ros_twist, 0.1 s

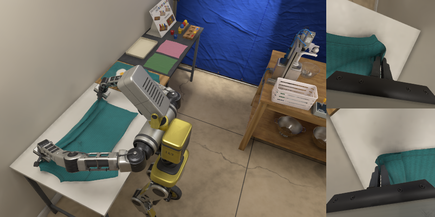R 676 -294 60, 41 1 -91, -91 -1 -41, 4. L 670 302 59, 41 1 -91, 91 1 41, 5. Base. Camera -282 736 1385, 26 -63 -73, -91 -42 4

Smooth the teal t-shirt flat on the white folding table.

right_twist: {linear: {x: 0.027, y: 0.003, z: -0.036}, angular: {x: -0.02, y: -0.13, z: -0.01}}
right_gripper: {position: 0.000}
left_twist: {linear: {x: 0.029, y: 0.006, z: -0.042}, angular: {x: 0.01, y: -0.07, z: -0.01}}
left_gripper: {position: 0.000}
cmd_vel: {linear: {x: 0.000, y: 0.000}, angular: {z: 0.00}}
